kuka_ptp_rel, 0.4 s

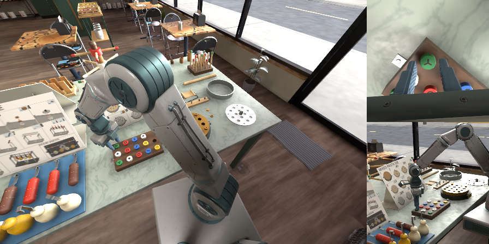R joints -38 29 9 104 -5 48 -4, 411 352 57, -1 0 -100, 80 -60 -1, 35. Torso joints 441. Camera -4 127 628, 61 -19 -77, -30 -95 0

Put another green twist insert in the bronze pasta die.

PTP_REL {A1 -0.07, A2 1.22, A3 -0.16, A4 0.63, A5 -0.29, A6 -1.85, A7 0.17}
